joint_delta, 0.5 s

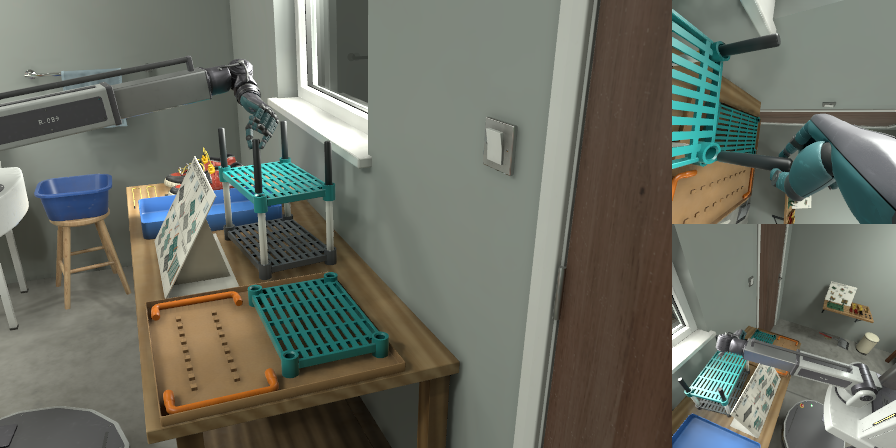R joints -17 97 219 -57 -98 32, 731 36 374, -38 -57 -73, 80 -60 5, 0, tips 16 35 122, 16 65 123, 7 33 73, -8 29 66, -17 31 59. Torso joints 702. Base. Camera 618 -1507 738, 19 91 -36, 98 -21 -2

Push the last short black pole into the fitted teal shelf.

R521520491582519509501t501510497i501493499m500500500r500500499l501500501
